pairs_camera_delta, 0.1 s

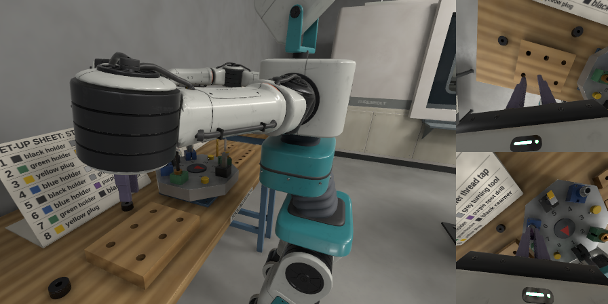R -238 -4 849, -2 94 35, 93 -11 34, 11. L -232 93 541, -2 94 35, 2 -35 94, 30. Base. Camera 472, 2 -94 -35

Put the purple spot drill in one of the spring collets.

R: position x=+0 y=+1 z=+0 rotation rx=-0.1 ry=+0.0 rz=+0.1 grip=+13 | L: position x=+0 y=+0 z=+0 | base forward=+0 left=+0 turn_left=+0.0
